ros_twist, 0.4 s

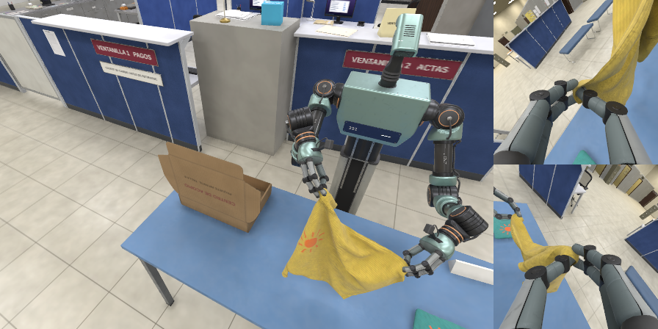R 670 -97 575, 69 54 -48, 72 -47 50, 0, tips 0 -7 146, 12 2 147, -12 1 146. L 670 202 375, 76 -52 -40, -65 -55 -53, 0, tips 0 8 146, 12 -4 148, -12 -1 146. Base. Camera 1195 -53 1122, -66 -35 -67, -45 89 -2

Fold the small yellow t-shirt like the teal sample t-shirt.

right_twist: {linear: {x: -0.020, y: -0.040, z: -0.044}, angular: {x: -0.21, y: -0.08, z: 0.09}}
right_gripper: {position: 0.000}
right_thumb: {thumb_x: 0.000, thumb_y: 0.000, thumb_z: 0.000}
right_index: {index_x: 0.000, index_y: 0.000, index_z: 0.000}
right_middle: {middle_x: 0.000, middle_y: 0.000, middle_z: 0.000}
left_twist: {linear: {x: -0.018, y: 0.036, z: 0.088}, angular: {x: 0.25, y: -0.04, z: -0.12}}
left_gripper: {position: 0.000}
left_thumb: {thumb_x: 0.000, thumb_y: 0.000, thumb_z: 0.000}
left_index: {index_x: 0.000, index_y: 0.000, index_z: 0.000}
left_middle: {middle_x: 0.000, middle_y: 0.000, middle_z: 0.000}
cmd_vel: {linear: {x: 0.000, y: 0.000}, angular: {z: 0.000}}
